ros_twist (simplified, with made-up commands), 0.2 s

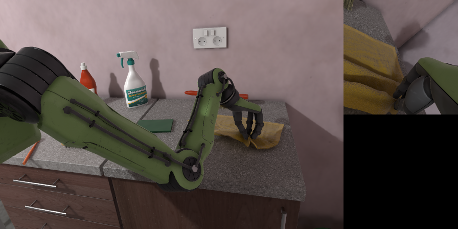R 542 -451 927, -12 -18 -98, 74 -68 3, 0, tips 13 35 125, 22 49 125, 4 51 126, -13 47 121. Camera -194 -576 1361, 79 43 -43, 43 -90 -9

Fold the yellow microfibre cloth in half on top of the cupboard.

twist: {linear: {x: 0.117, y: -0.074, z: 0.121}, angular: {x: -0.01, y: 0.05, z: 0.05}}
gripper: {position: 0.000}
thumb: {thumb_x: 0.001, thumb_y: 0.005, thumb_z: 0.002}
index: {index_x: 0.000, index_y: 0.000, index_z: 0.000}
middle: {middle_x: 0.003, middle_y: -0.005, middle_z: 0.004}
ring: {ring_x: 0.000, ring_y: 0.000, ring_z: 0.000}
